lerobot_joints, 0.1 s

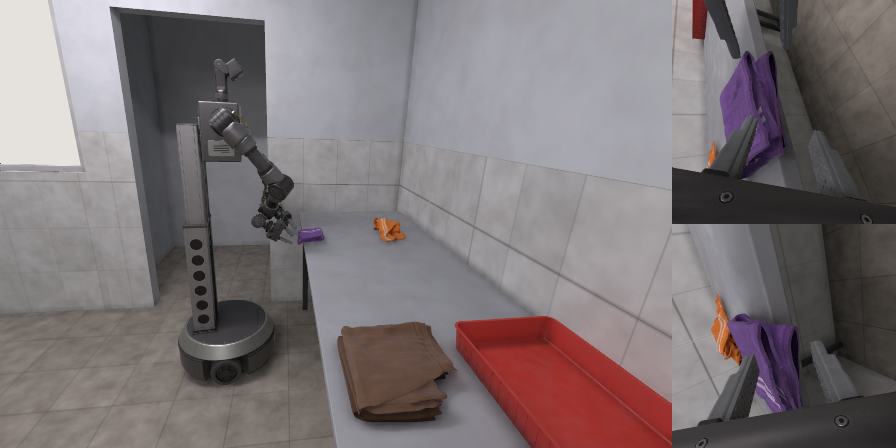R joints 43 3 -133 81 -65 -103 113, 386 -135 21, 88 -8 -47, -46 4 -88, 52. L joints 36 21 -116 79 30 -10 -40, 401 -13 19, 45 -76 -47, -24 41 -88, 52. Torso joints 935. Base. Camera 186 -1798 638, 25 92 -30, 97 -24 4
{"right_j1.pos": 43.2, "right_j2.pos": 2.6, "right_j3.pos": -132.8, "right_j4.pos": 81.1, "right_j5.pos": -65.4, "right_j6.pos": -103.4, "right_j7.pos": 112.8, "right_grip.pos": 47, "left_j1.pos": 36.4, "left_j2.pos": 20.8, "left_j3.pos": -116.5, "left_j4.pos": 78.6, "left_j5.pos": 30.1, "left_j6.pos": -10.0, "left_j7.pos": -39.7, "left_grip.pos": 47, "t1.pos": 934.8, "forward.pos": 0.0, "left.pos": 0.0, "turn_left.pos": 0.0}

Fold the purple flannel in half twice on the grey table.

{"right_j1.pos": 43.4, "right_j2.pos": 2.5, "right_j3.pos": -135.3, "right_j4.pos": 82.5, "right_j5.pos": -65.5, "right_j6.pos": -104.3, "right_j7.pos": 113.8, "right_grip.pos": 47, "left_j1.pos": 31.2, "left_j2.pos": 20.2, "left_j3.pos": -114.1, "left_j4.pos": 80.2, "left_j5.pos": 37.2, "left_j6.pos": -16.7, "left_j7.pos": -43.1, "left_grip.pos": 47, "t1.pos": 934.8, "forward.pos": 0.1, "left.pos": 0.0, "turn_left.pos": 0.0}
